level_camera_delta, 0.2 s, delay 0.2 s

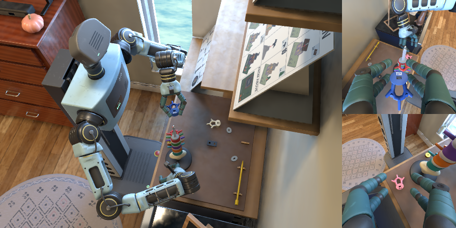R -115 1322 447, -42 81 41, 69 0 72, 49, tips 19 -33 131, 19 32 131, -19 32 131, -19 -33 131. L -74 1111 648, 11 74 -66, -99 1 -16, 27, tips 19 22 131, 19 -22 131, -19 -25 132, -19 25 132. Base. Camera 2257, -7 87 50, 100 8 0

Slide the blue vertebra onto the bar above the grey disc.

R500500500500500500501i500500500m500500500r500500499 L488460477497500501500t500500500i500500500m500521493r500480493 B500500500
